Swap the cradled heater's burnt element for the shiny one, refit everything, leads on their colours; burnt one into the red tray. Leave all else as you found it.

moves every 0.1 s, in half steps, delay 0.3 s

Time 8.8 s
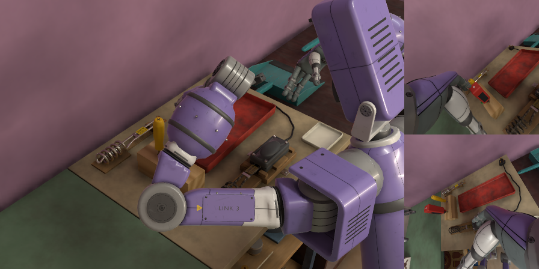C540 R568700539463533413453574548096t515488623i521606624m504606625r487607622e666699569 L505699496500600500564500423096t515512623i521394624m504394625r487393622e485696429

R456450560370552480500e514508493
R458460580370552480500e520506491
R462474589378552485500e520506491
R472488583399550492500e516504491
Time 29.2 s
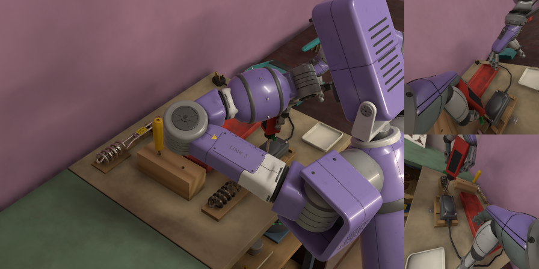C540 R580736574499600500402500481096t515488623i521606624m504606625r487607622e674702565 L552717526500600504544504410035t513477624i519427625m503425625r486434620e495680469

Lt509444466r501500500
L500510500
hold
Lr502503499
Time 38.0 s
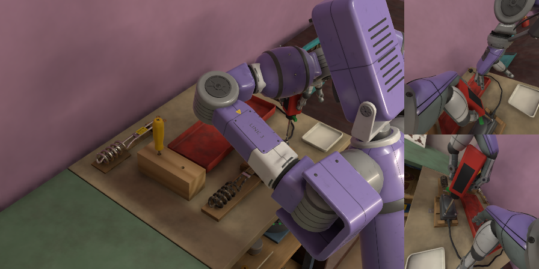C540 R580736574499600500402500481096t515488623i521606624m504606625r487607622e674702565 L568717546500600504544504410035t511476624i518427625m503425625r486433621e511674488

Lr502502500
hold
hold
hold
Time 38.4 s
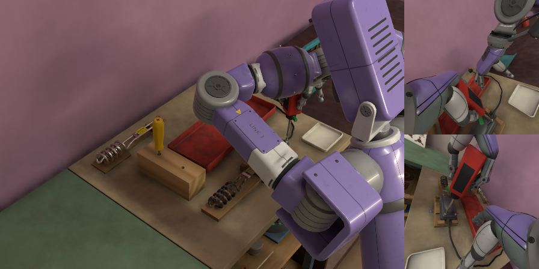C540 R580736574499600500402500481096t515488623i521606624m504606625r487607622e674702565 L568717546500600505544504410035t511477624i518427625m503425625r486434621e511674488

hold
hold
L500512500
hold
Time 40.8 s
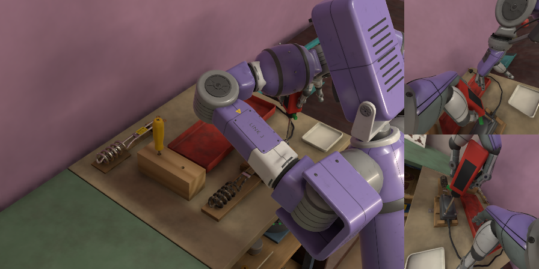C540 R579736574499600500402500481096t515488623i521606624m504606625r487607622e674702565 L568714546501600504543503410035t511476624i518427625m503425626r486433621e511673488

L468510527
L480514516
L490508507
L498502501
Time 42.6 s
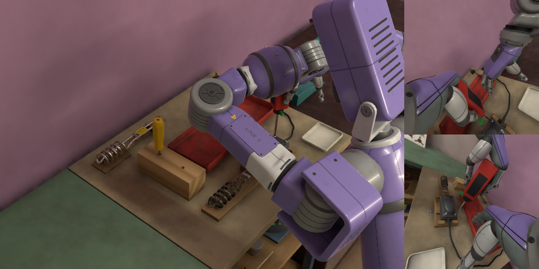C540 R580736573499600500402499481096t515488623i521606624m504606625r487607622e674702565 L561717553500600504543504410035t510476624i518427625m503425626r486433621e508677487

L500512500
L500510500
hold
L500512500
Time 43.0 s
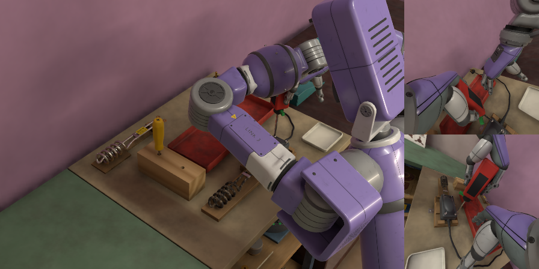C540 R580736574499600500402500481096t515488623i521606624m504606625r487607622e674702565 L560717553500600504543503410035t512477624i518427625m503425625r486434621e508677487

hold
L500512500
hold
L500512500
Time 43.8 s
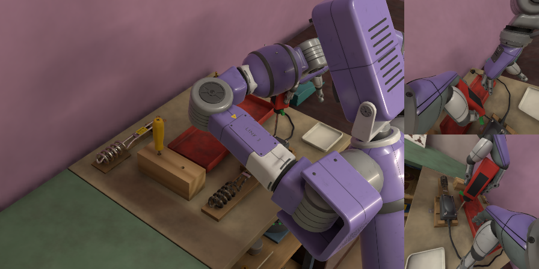C540 R580736574499600500402500481096t515488623i521606624m504606625r487607622e674702565 L560717553500600504543503410035t512477624i518427625m503425625r486434621e508677487

hold
L500512500
Lt509444466r501502500
L500512500
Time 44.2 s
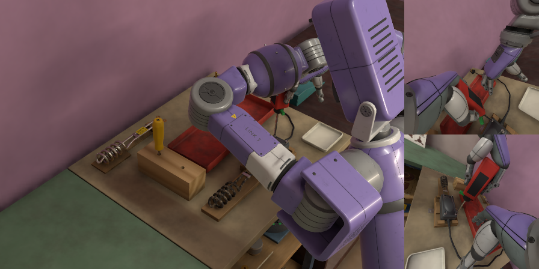C540 R580736574499600500402500481096t515488623i521606624m504606625r487607622e674702565 L560717553500600504543503410035t513477624i518427625m503425625r486434621e508677487

hold
hold
Lr502501500
hold
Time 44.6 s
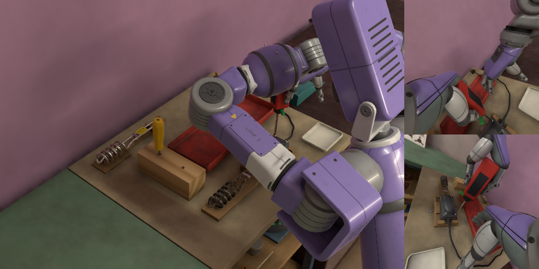C540 R580736574499600500402500481096t515488623i521606624m504606625r487607622e674702565 L560717553500600504543503410035t512477624i518427625m503425625r486434621e508677487

hold
L500512500
hold
hold
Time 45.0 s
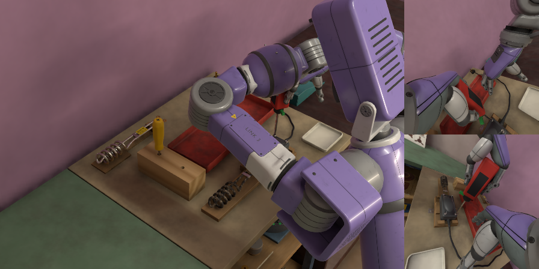C540 R580736574499600500402500481096t515488623i521606624m504606625r487607622e674702565 L560717553500600504543503410035t512477624i518427625m503425625r486434621e508677487

hold
hold
hold
hold
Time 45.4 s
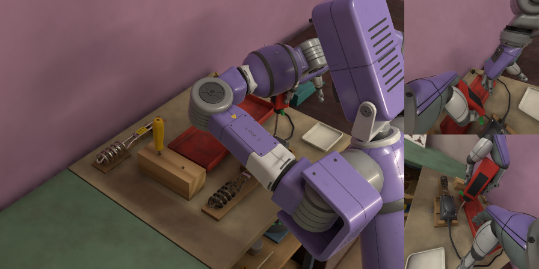C540 R580736574499600500402500481096t515488623i521606624m504606625r487607622e674702565 L560717553500600504543503410035t512477624i518427625m503425625r486434621e508677487

hold
L500510500
hold
hold
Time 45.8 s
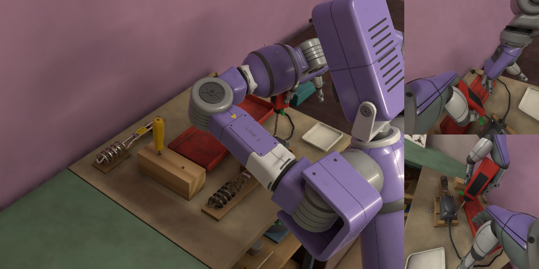C540 R580736574499600500402500481096t515488623i521606624m504606625r487607622e674702565 L560717553500600504543503410035t512477624i518427625m503425625r486434621e508677487

hold
hold
hold
hold
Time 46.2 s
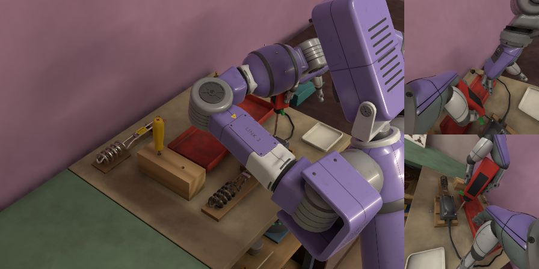C540 R580736574499600500402500481096t515488623i521606624m504606625r487607622e674702565 L560717553500600504543503410035t512477624i518427625m503425625r486434621e508677487

L500506500t508444467r501502500
L500500500
hold
L500500500r502501500
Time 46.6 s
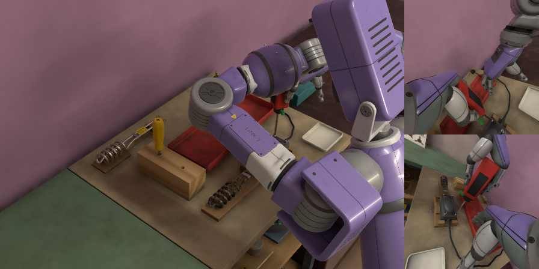C540 R580736574499600500402500481096t515488623i521606624m504606625r487607622e674702565 L560717553500600504543503410035t512477624i518427625m503425625r486434621e508677487

hold
hold
hold
Ri501500500r500492501
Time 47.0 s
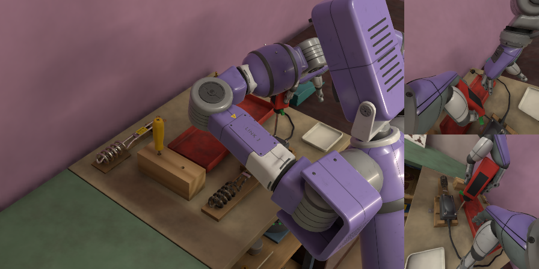C540 R579736574499600500402500481096t515488623i521606624m504606625r487607622e674702565 L560717553500600503543503410035t512476624i518427625m503425626r486433621e508677487

Ri502500500m501500500r500462496
Rm502500500r502437471
Ri502500500r502445450
Rr503471453
Rr501494471
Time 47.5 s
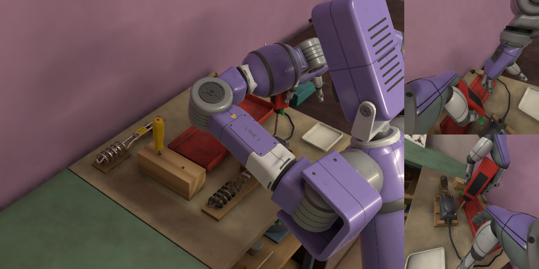C540 R579736574499600500402500481096t515488623i522605624m504606625r487583621e674702565 L560717553500600503543503410035t512476624i518427625m503425626r486433621e508677487

Rr500500490
Rr500501495
Rt500505501i500491501m500494500 L500498500
Rt500511501i500487501m500489500 L500494500
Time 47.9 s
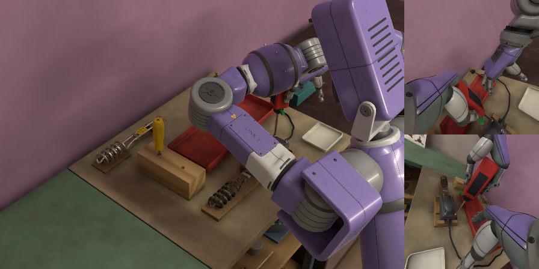C540 R579736574499600500402500481096t515488623i524605624m506606625r490539569e674702565 L560717553500600503543503410035t512476624i518427625m503425626r486433621e508677487

Rt500508501i500493500m500488500 L500490500
Rt500506500i500496500m500495500 L500486500
Rt500503500 L496480498500502500500
Rt500516501i499491501m500494500r500500499 L491470494500504500500
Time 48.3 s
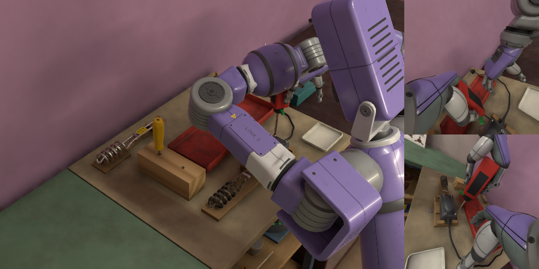C540 R579736574500600500402500481086t515495624i524595626m506599625r490540566e674702565 L560716553500600503543503410035t512476624i518427625m503425626r486433621e508677487

Rt500503500i500498500m500498500r500499500 L473472485500510500500
Rt500515500i500493500m500493499r500500499 L448484470500520500500
Rt500495499i500503499m500501500r500500501 L427494458500528500500
Ri500503500 L415496451500534500500e431526404
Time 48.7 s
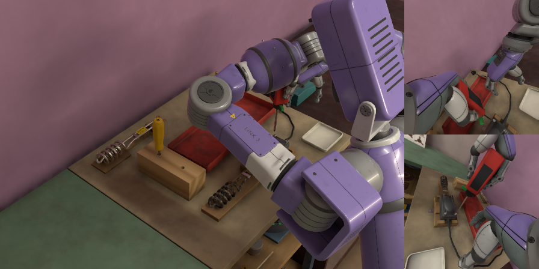C540 R580736574499600500402499481071t515505625i523590626m506593625r490540566e674702565 L559711552500600503540503409035t512476624i518427625m503425626r486433621e507675486

L411496452498536501500
Rt500496500 L410498450497536499500
L413498451499536498500
L412498449500536500500
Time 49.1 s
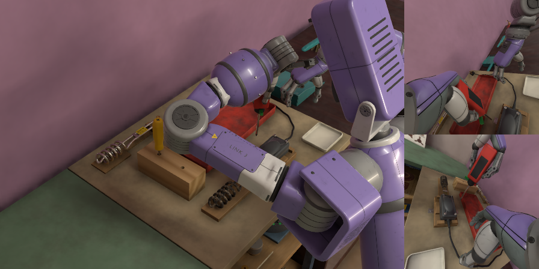C540 R579736574499600500402499481073t515504624i523592625m506592625r490540566e674702565 L543710543501600503520503402035t512476624i518427625m503425626r486433621e495680470

L413498451500534500500
L410496450498534501500e487522421
R498500497500494500500 L410496450498536501500e493516430
R494502492500484500500 L413496451501536502500e497514443
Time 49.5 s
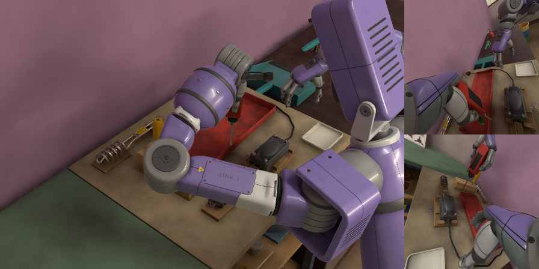C540 R579736574499600500402499481076t515501624i524592626m506592625r490540566e674702565 L524710532502600502493503400035t512476624i518427625m503425626r486433621e486688448

R487504485502470499500 L417498453500534500500e499514457
R482506478500458500500 L422498457498532501500e500510476
R480508475499448498500 L436502467499526503500e501508480
R478508472500442500500 L454508476499520503500
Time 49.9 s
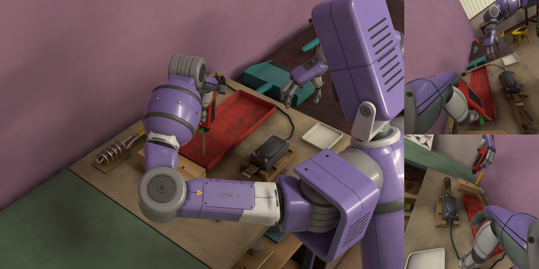C540 R579736572499600500404500473076t515501624i524592626m506592625r490540566e673702566 L505710521503600502468503405035t512476624i518427625m503425626r486433621e485693432

R476508468500438500500 L475508485498512501500
R474508467500436500500 L491504494
R474508467500436500500
R474508467500436500500
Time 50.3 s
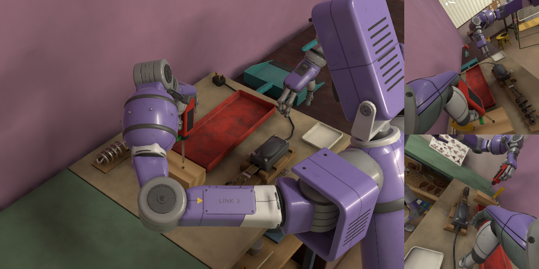C540 R574738567500600500422500438076t515501624i524592626m506592625r490540566e663704570 L493711514503600501452502412035t512476624i518427625m503425626r486433621e485695428

R474508467500436500500
R474508467500436500500
R476508468500436500500e425500503
R476508468500436500500
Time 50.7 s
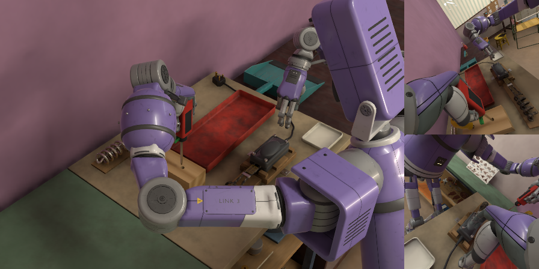C540 R569740559500600500460500408076t515501624i524592626m506592625r490540566e648708573 L493711513503600501451502413035t512476624i518427625m503425626r486433621e485695428

R476508468502438499500
R474508467502438499500e425480493
R473508465500436500500e429458493
R474508467500436500500e432448489
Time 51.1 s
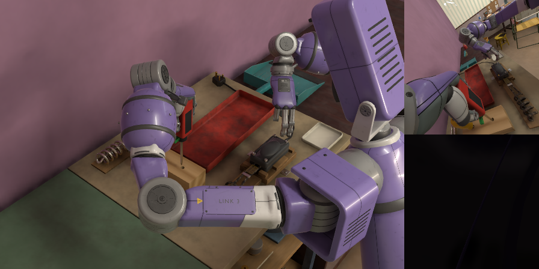C540 R564741552500600500507500400076t515501624i524592626m506592625r490540566e631709573 L493711513503600501451502413035t512476624i518427625m503425626r486433621e485695428

R477508467500440500500e434450485
R480506470500446500500e441454482
R483506475500454500500e448462480
R486504483500464500500e461468483
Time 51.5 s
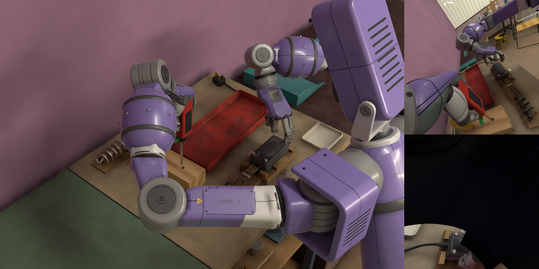C540 R558743545501600500552500415076t515501624i524592626m506592625r490540566e615702571 L493711513503600501451502413035t512476624i518427625m503425626r486433621e485695428

R490504490500478500500e478478489
R497502495
R499498498499498503500
hold
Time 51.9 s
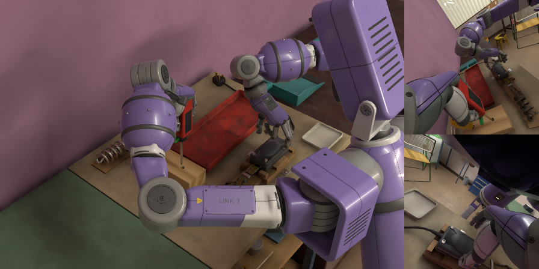C540 R555744540501600500576499435076t515501624i524592626m506592625r490540566e604693567 L493711513503600501451502413035t512476624i518427625m503425626r486433621e485695428

R503500501500500500500
L500500500
R500500500 L501504502
L502508503502502499500
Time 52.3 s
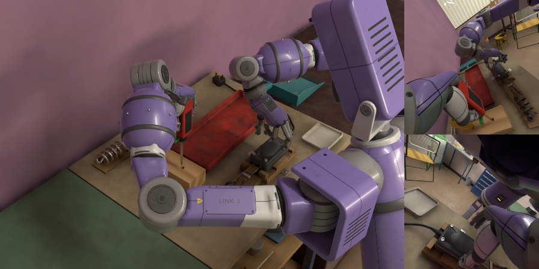C540 R554744540500600500577500437076t515501624i524592626m506592625r490540566e603692566 L493711513503600501451502413035t512476624i518427625m503425626r486433621e485695428

L502510503
L501510502
L503510501
L503508501500502500500
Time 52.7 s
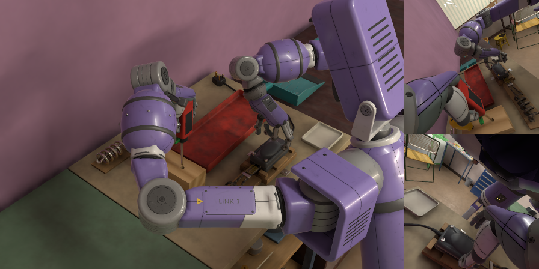C540 R555744540500600500577500437076t515501624i524592626m506592625r490540566e603692566 L493713514503600501450503413035t512476624i518427625m503425626r486433621e485695428

L501508502
L500510500
L500510500
hold
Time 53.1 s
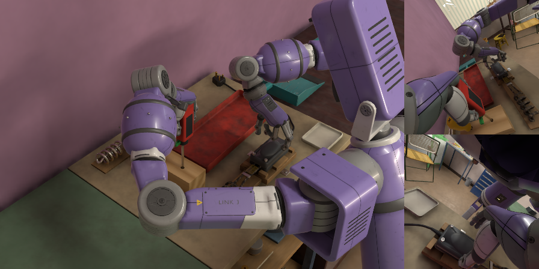C540 R555744540500600500577500437076t515501624i524592626m506592625r490540566e603692566 L493715514503600501450503414035t512476624i518427625m503425626r486433621e485697427

hold
hold
L500514500
L500530500
L500540500
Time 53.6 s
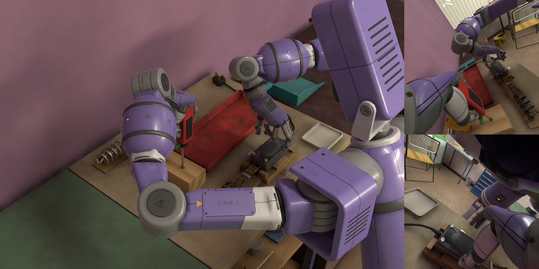C540 R555744540500600500577500437076t515501624i524592626m506592625r490540566e603692566 L493717514503600501450503414035t512476624i518427625m503425626r486433621e485697427

L500544500
L500544500
L500534500
L502520499
